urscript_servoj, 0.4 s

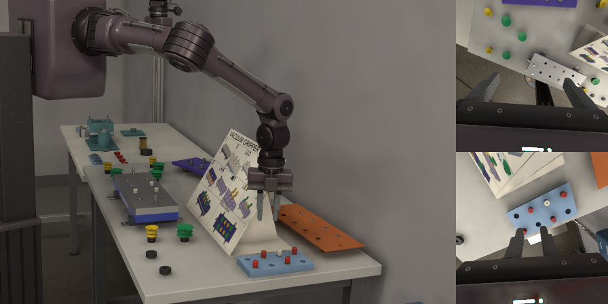R joints 82 88 -112 87 -60 1 40, 350 -548 139, 0 1 -100, 77 -64 -1, 28. L joints 146 28 -132 98 -75 45 148, 487 181 494, 0 0 -100, 0 -100 0, 110. Torso joints 927. Base. Camera -649 -1555 640, 63 74 -23, 77 -64 4
servoj([1.4307, 1.5308, -1.9491, 1.5265, -1.0516, 0.0208, 0.6998]) # right
rq_move(191) # right
servoj([2.5436, 0.4867, -2.2994, 1.7071, -1.3027, 0.7913, 2.5817]) # left
rq_move(0) # left
set_torso([0.927])
set_base([0.000, 0.000, 0.0000])

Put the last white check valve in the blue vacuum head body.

servoj([1.4512, 1.3393, -2.1104, 1.3295, -0.9149, 0.1212, 0.4460]) # right
servoj([2.5445, 0.4895, -2.2982, 1.7122, -1.3024, 0.7894, 2.5847]) # left
set_base([0.000, 0.000, -0.0001])
